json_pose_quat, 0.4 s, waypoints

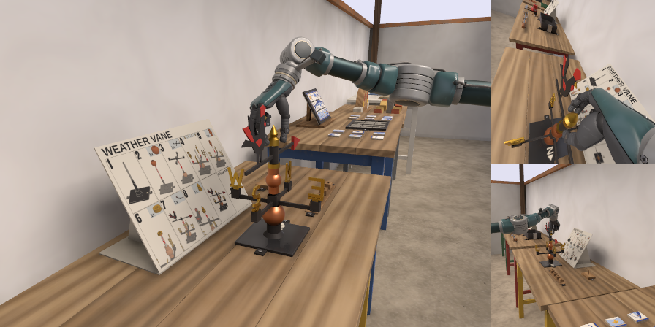R 722 -10 257, -14 14 -98, 72 69 0, 37, tips 14 21 124, 24 72 125, 6 73 125, -10 40 66, -22 39 60. Base. Camera 572 777 429, 26 -92 -28, -96 -26 -2
{"arm": {"position": [0.722, -0.010, 0.257], "rotation": [0.093, -0.392, -0.914, -0.038], "gripper": 0.037, "thumb": [0.014, 0.021, 0.124], "index": [0.024, 0.072, 0.125], "middle": [0.006, 0.073, 0.125], "ring": [-0.010, 0.040, 0.066], "little": [-0.022, 0.039, 0.060]}, "base": [0.000, 0.000, 0.000]}

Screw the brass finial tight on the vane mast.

{"arm": {"position": [0.720, -0.009, 0.256], "rotation": [0.084, -0.542, -0.834, -0.057], "gripper": 0.024, "thumb": [0.015, 0.030, 0.124], "index": [0.023, 0.066, 0.125], "middle": [0.007, 0.067, 0.125], "little": [-0.021, 0.039, 0.060]}}
